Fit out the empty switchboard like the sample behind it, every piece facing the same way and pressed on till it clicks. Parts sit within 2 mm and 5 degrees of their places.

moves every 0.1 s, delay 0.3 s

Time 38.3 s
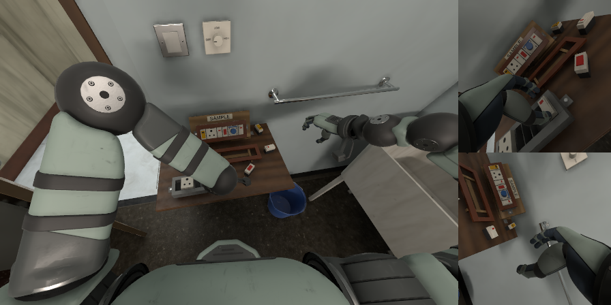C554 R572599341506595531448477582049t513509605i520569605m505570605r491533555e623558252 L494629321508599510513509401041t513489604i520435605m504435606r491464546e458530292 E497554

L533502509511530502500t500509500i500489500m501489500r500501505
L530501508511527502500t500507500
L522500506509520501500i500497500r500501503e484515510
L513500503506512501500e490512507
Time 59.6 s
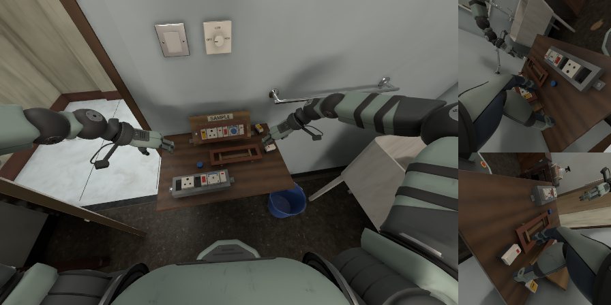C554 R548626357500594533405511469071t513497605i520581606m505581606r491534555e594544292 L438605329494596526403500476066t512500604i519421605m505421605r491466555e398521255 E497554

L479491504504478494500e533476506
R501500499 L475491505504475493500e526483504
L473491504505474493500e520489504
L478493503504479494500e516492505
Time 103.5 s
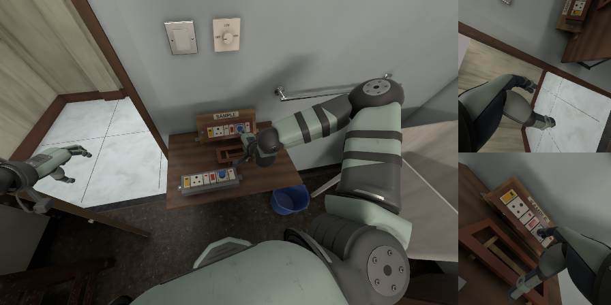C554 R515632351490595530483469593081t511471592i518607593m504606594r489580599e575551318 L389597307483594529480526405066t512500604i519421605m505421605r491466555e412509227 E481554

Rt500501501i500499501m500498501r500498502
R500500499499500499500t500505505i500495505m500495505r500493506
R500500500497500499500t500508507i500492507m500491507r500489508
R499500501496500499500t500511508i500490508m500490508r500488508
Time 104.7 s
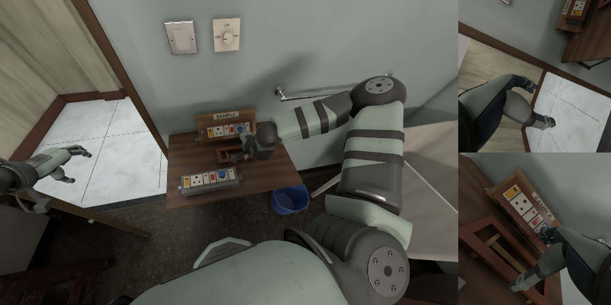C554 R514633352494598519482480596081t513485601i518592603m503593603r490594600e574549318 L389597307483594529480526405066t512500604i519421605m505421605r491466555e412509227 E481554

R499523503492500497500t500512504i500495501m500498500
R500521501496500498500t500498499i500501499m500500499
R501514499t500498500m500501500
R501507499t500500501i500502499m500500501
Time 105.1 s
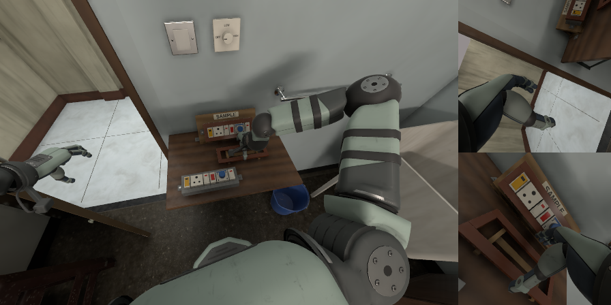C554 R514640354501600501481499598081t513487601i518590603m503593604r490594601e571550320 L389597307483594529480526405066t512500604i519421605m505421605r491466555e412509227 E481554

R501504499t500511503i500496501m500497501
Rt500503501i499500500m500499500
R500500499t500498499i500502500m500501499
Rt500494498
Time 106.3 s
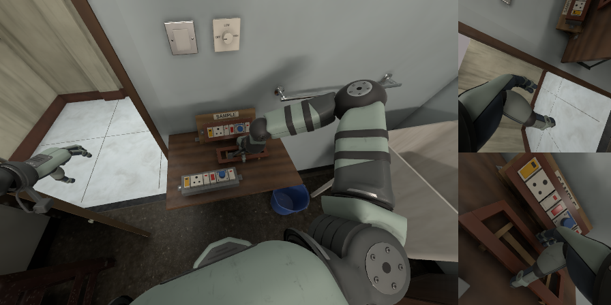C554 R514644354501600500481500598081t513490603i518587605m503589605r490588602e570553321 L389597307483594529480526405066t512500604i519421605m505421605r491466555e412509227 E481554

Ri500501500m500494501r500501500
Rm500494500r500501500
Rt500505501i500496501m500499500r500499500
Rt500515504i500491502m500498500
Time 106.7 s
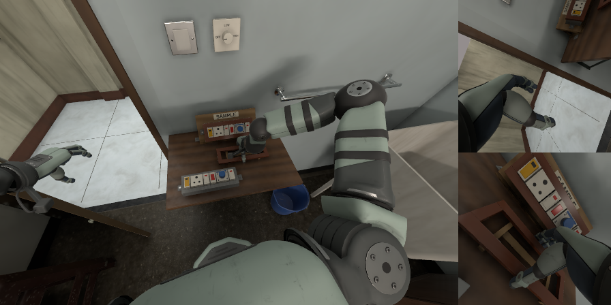C554 R514644354501600500481500598081t513487602i518588605m503583605r490584602e570553321 L389597307483594529480526405066t512500604i519421605m505421605r491466555e412509227 E481554

Rt500524504i500487502m500495500r500497500
Rt500524503i500488502m500492500r500497500
Rt500525504i500487502m500487500r500496501
Rt500526504i499485501
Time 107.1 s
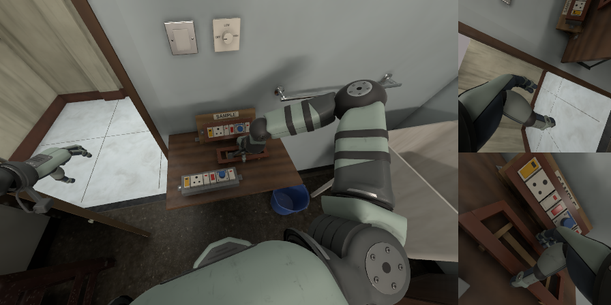C554 R514644354501600500481500598080t513491603i518583606m503583605r490583602e570553321 L389597307483594529480526405066t512500604i519421605m505421605r491466555e412509227 E481554

hold
Rm500489500
R501497499
R501481499502500502500
R499463496506500504500e512485491
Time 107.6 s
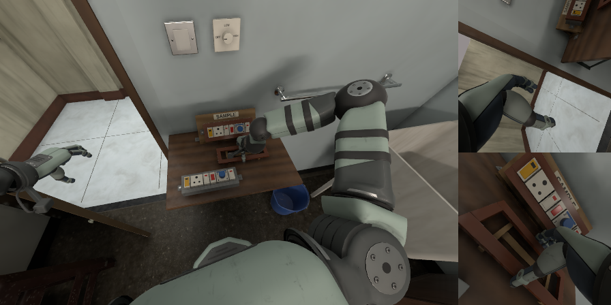C554 R514644354501600500481500598080t513489603i517582606m503582605r490582603e570553321 L389597307483594529480526405066t512500604i519421605m505421605r491466555e412509227 E481554

R490456485513500507500e503481492
R480460473518500509500e479478498
R468476464514500507500
R460492460507500504500
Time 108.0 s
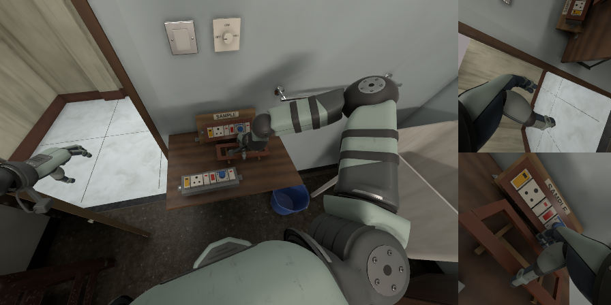C554 R514636353498600504481496598079t513490603i517582605m503582605r489582603e573549318 L389597307483594529480526405066t512500604i519421605m505421605r491466555e412509227 E481554

R456499457498500499500e407472486
R456500455491500495500e420464467
R459502455486500492500e441471464
R463506458484500491500e461488477
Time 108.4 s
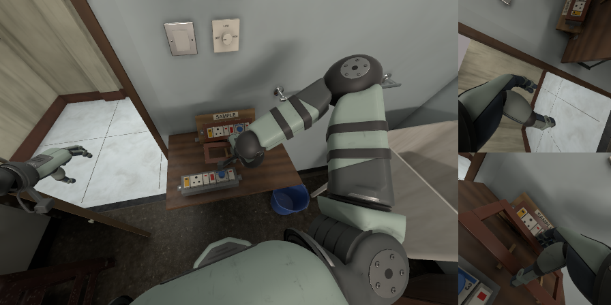C554 R498625338489597523482476595079t513490603i517582605m503582605r489582603e541536316 L389598307483594529480526405066t512500604i519421605m505421605r491466555e411510227 E481554

R475511471488500494500
R489515487494500498500
R497513497t499527503i501487501r500498500
R500507499
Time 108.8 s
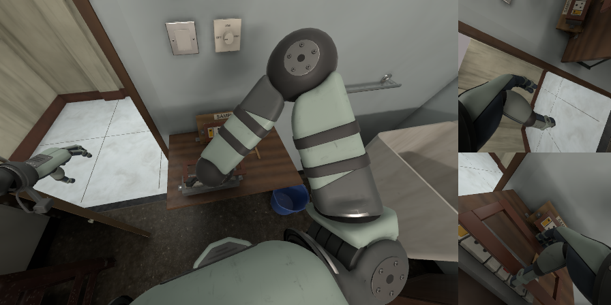C554 R481627320500600503481497598079t513490603i517582605m503582605r489582603e521529306 L390597308483594529480526406066t512500604i519421605m505421605r491466555e412509228 E481554

R502502499
hold
hold
hold
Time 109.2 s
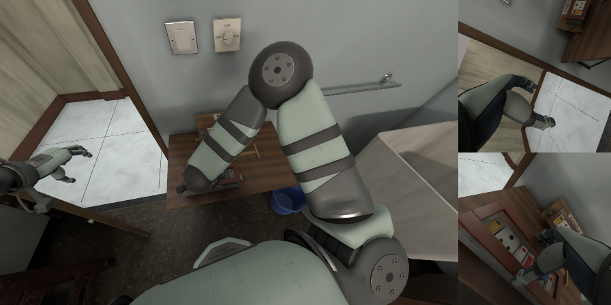C554 R479632318501600500481500598079t513490603i518582605m503582605r489582603e518531306 L390598307483594529480526405066t512500604i519421605m505421605r491466555e412509227 E481554

hold
hold
hold
hold
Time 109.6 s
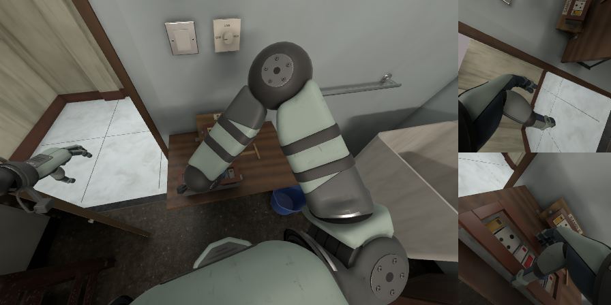C554 R480632318501600500481500598079t513490603i518582605m503582605r489582602e519531306 L390598308483594529480526405066t512500604i519421605m505421605r491466555e412509227 E481554

hold
R501500498503499498500
R501501497506499497500t498526504m501489500
R501502497506500497500
R500503498505500498500
R501503499
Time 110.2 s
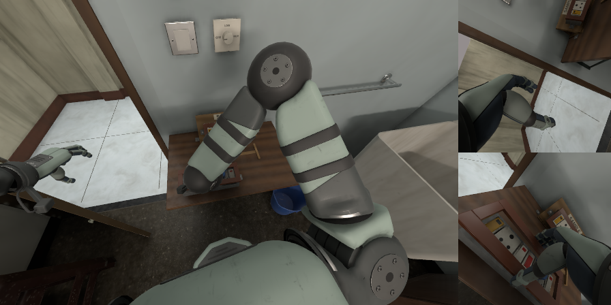C554 R479632318503600503480497598079t513490603i518582605m503582605r489582602e515532304 L390598307483594529480526405066t512500604i519421605m505421605r491466555e412509227 E481554

hold
hold
R501500499
Rt501526504i499487501
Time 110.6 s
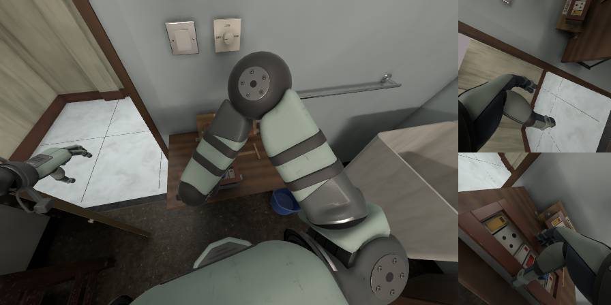C554 R480633318505599509480492598079t512490603i518581605m504582605r490582602e511533302 L390598308483594529480526405066t512500604i519421605m505421605r491466555e412509227 E481554

R501500499
hold
hold
hold
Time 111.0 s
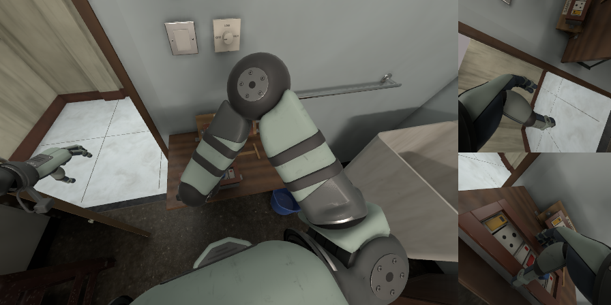C554 R479633318505599509480492598079t512490603i518581605m504582605r490582602e510533302 L390598307483594529480526405066t512500604i519421605m505421605r491466555e412509227 E481554

R501501499501501500500
R501502498
R502502499501501501500
R503501500
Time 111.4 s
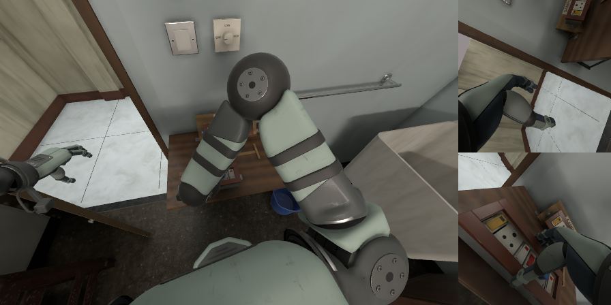C554 R479634318505599509480492598079t513490603i518582605m504582605r490582602e510533302 L390598307483594529480526405066t512500604i519421605m505421605r491466555e412509227 E481554

R503501502
R501501504499500500500
R500501503496500500500
R501502502493500500500
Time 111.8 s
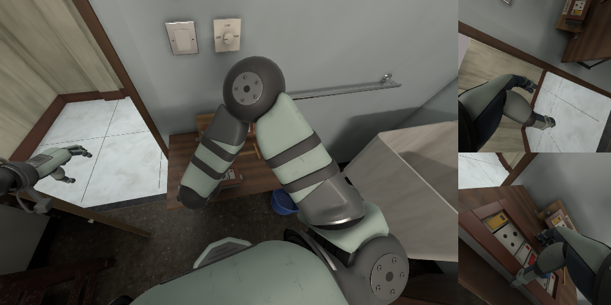C554 R480635318504599510481491598079t513490603i518582605m504582605r490582602e509534302 L390598308483594529480526405066t512500604i519421605m505421605r491466555e412509227 E481554

R501504501492500499500
R501505500493500499500
R501504499
R501501499
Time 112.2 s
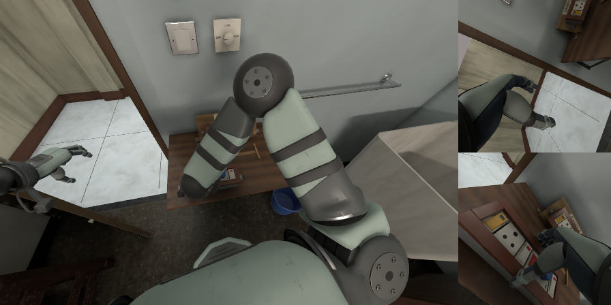C554 R480636319505600503481498598079t513489603i518581605m504581605r490582602e513534305 L390598308483594529480526405066t512500604i519421605m505421605r491466555e412509228 E481554

hold
hold
R501502499t500531504i499483501m499488499r501497500
R501505499t501545501i499475500m499484498r501495500
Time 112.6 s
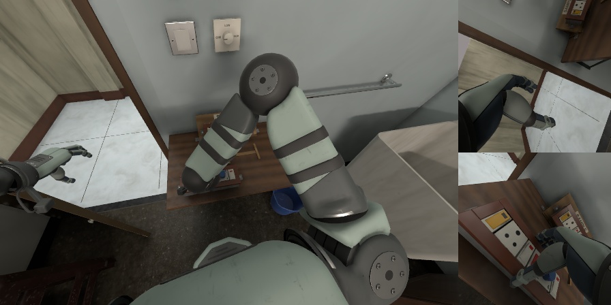C554 R480637318506600498481503598079t513490603i518581605m504581606r489582602e515535307 L390598307483594529480526405066t512500604i519421605m505421605r491466555e412509227 E481554

R501506499t501547500i499474500m500483498
R502507499t502548500r500494501
R502510499
R502511499
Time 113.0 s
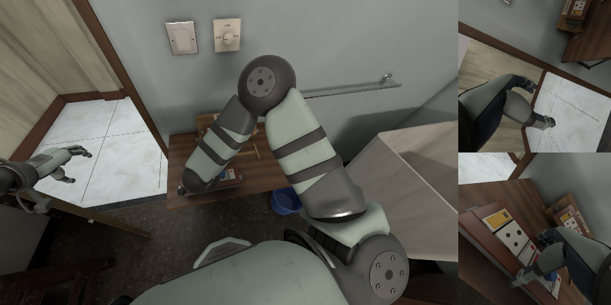C554 R480638319506600498481503598079t513490603i517581605m503581605r490582602e515536307 L390598308483594529480526405066t512500604i519421605m505421605r491466555e412509227 E481554

R502512499t502550500
hold
hold
R502505498t501538503i500481501m500488500r500496500
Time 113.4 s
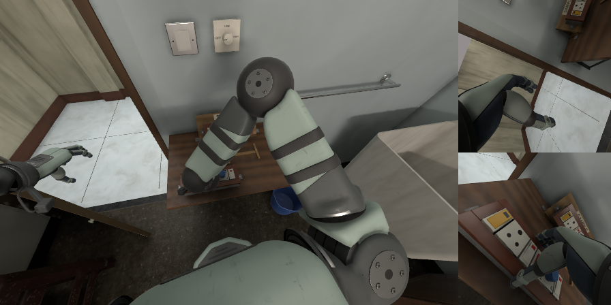C554 R479639320505600499481502598079t512489603i517580605m503581605r490581603e514537309 L389598308483594529480526406066t512500604i519421605m505421605r491466555e412510229 E481554

R502499497500500500500t500513503i500494501m500496500r500499500
R502498496t500499500i499500500m500499500r500501500
R502495496502500500500i500501500m501500500
R502480497505500501500t500498499m501500500
R504463499508499502500m499500500r500501500e508477487
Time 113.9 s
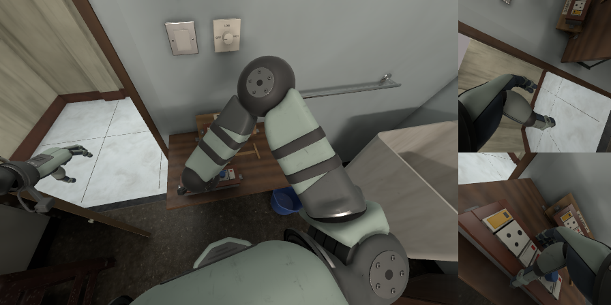C554 R479638318505600498481503598080t513489603i517582605m503582605r489582602e515536307 L390598308483594529480526405066t512500604i519421605m505421605r491466555e412509227 E481554

R513455506510496502500t500496498i500503500m499504500r500505500e523471490
R523456516510493502500t500494496i500510497m500511498r500510498e540472495
R532465529508490501500t500491495i501513495m500514497r500513496e559481507
R538476538506487499500t500490493i501513493m501514494r500513494e578494517
